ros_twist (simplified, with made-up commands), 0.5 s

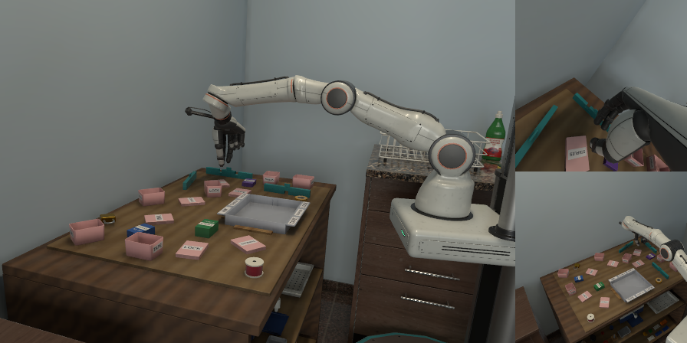R 790 -321 104, -1 -7 -100, -9 -99 7, 28, tips 21 42 177, 34 91 178, 9 91 178, -14 57 94, -31 55 85. Base. Camera 470 1217 459, 12 -96 -25, -99 -13 4

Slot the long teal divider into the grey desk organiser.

twist: {linear: {x: 0.002, y: 0.002, z: -0.001}, angular: {x: 0.00, y: 0.00, z: 0.00}}
gripper: {position: 0.028}
thumb: {thumb_x: 0.000, thumb_y: 0.000, thumb_z: 0.000}
index: {index_x: 0.000, index_y: 0.000, index_z: 0.000}
middle: {middle_x: 0.000, middle_y: 0.000, middle_z: 0.000}
ring: {ring_x: 0.000, ring_y: 0.000, ring_z: 0.000}
little: {little_x: 0.000, little_y: 0.000, little_z: 0.000}
cmd_vel: {linear: {x: 0.109, y: 0.062}, angular: {z: -0.266}}
